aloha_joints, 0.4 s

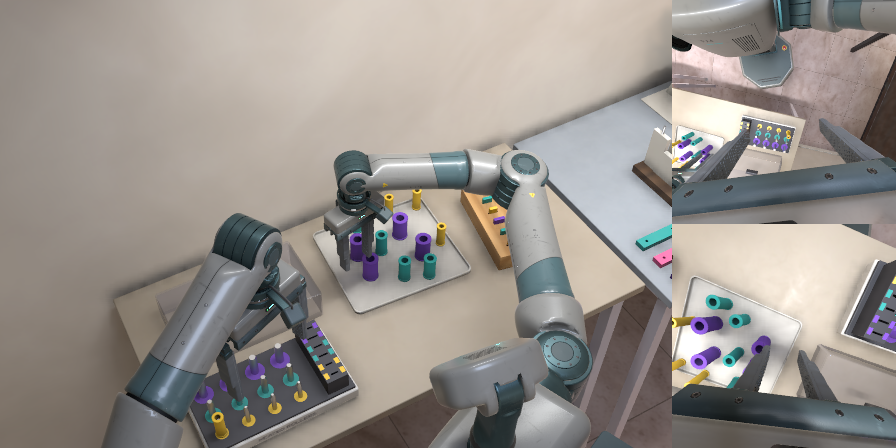R joints 96 53 -86 102 -85 98 -120, 599 -335 124, 0 0 -100, 19 98 0, 51. L joints 145 32 -88 101 144 -108 80, 369 132 488, 0 0 -100, 0 100 0, 128. Torso joints 611. Base. Camera -198 573 1550, 46 -49 -74, -76 -65 -4
[2.526, 0.554, -1.528, 1.764, 2.509, -1.885, 1.392, 1.00, 1.668, 0.931, -1.494, 1.772, -1.484, 1.707, -2.101, 0.40, 0.611, 0.000, 0.000, 0.000]

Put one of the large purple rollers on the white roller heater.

[2.526, 0.554, -1.528, 1.765, 2.509, -1.885, 1.391, 1.00, 1.619, 1.013, -1.498, 1.726, -1.533, 1.674, -2.213, 0.40, 0.611, 0.000, 0.000, 0.000]
